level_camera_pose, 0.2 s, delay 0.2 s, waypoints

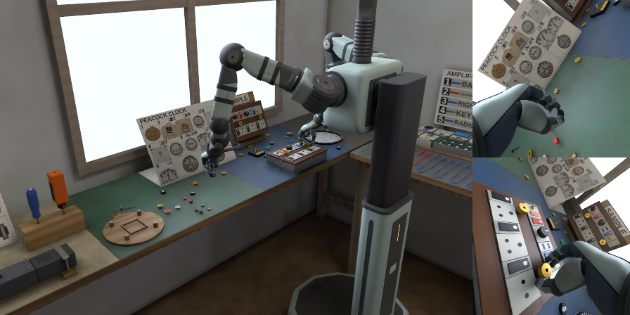R 317 733 1830, 0 100 0, -95 0 32, 32, tips 13 17 104, 20 62 106, 5 62 105, -9 34 55. L -107 691 1441, 0 100 0, 52 0 -86, 11, tips 13 -27 104, 20 -50 105, 6 -52 105, -8 -36 47. Base. Camera 800, -1 40 92, 100 2 0
R579683708500600500405500532032t500500500i500500500m500500500r500500500 L473673610500600500552500414011t500500500i500500500m500500500r500500500 B500500500

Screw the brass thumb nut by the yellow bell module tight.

R579683707500600499414500449032t499500500m500501500r500500499 L473673610500600500551500414000t501486495i499507498m499507497r500501501
